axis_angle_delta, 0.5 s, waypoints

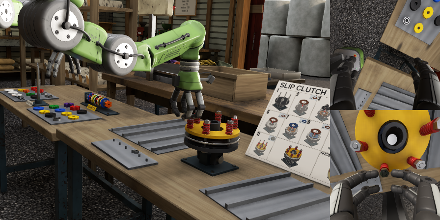R 494 -270 978, 0 -1 -100, -53 -85 1, 24, tips 18 -20 131, 18 20 131, -18 20 130, -18 -20 131. L 622 416 1036, 1 0 -100, 100 9 1, 126, tips 19 74 147, 18 -74 147, -18 -74 146, -18 74 147. Base. Camera -482 -799 1250, 83 52 -22, 54 -84 6

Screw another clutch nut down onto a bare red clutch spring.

right position: -0.3 -1.0 0.0; rotation: 0.00 0.00 1.00 34.0; gripper: 2.4; thumb: 0.0 0.1 0.0; index: 0.0 0.0 0.0; middle: 0.0 0.0 0.0; ring: 0.0 0.2 0.0
left position: 0.0 0.0 0.0; thumb: 0.0 -0.1 0.1; index: 0.0 0.1 0.0; middle: 0.0 -0.1 0.0; ring: 0.0 0.2 -0.1
base: 0.0 0.0 0.0
